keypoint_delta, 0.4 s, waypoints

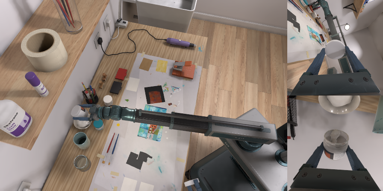R -364 1100 494, -96 26 13, -14 -1 -99, 66. L 230 1036 111, -26 0 97, 25 -97 7, 65. Camera 1252, 1 88 48, 100 -1 0

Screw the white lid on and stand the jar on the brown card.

R494489502495477491497477510 L500500500498510499502491501
